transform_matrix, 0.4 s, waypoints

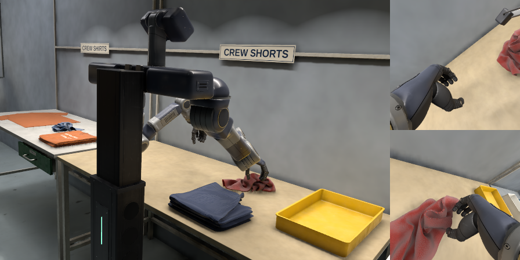R 642 -56 73, 0 0 -100, 77 -64 0, 47, tips 15 16 124, 21 78 125, 4 78 125, -13 78 122, -28 80 109. L 565 264 202, 0 0 -100, -100 0 0, 47, tips 15 -16 124, 21 -78 125, 4 -78 125, -12 -78 122, -28 -80 109. Base. Camera -710 -883 612, 72 66 -20, 69 -73 6
right matrix: 0.643 0.766 -0.003 0.642 0.766 -0.643 -0.003 -0.056 -0.005 0.000 -1.000 0.073; gripper: 0.047; thumb: 0.015 0.016 0.124; index: 0.021 0.078 0.125; middle: 0.004 0.078 0.125; ring: -0.013 0.078 0.122; little: -0.028 0.080 0.109
left matrix: -0.004 -1.000 0.000 0.565 -1.000 0.004 0.000 0.264 0.000 0.000 -1.000 0.202; gripper: 0.047; thumb: 0.015 -0.016 0.124; index: 0.021 -0.078 0.125; middle: 0.004 -0.078 0.125; ring: -0.012 -0.078 0.122; little: -0.028 -0.080 0.109
base: 0.000 0.000 0.000

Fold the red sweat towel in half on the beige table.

right matrix: 0.648 0.762 -0.004 0.637 0.762 -0.648 -0.004 -0.051 -0.005 0.000 -1.000 0.049
left thumb: 0.015 -0.015 0.124; index: 0.021 -0.079 0.126; ring: -0.012 -0.078 0.121
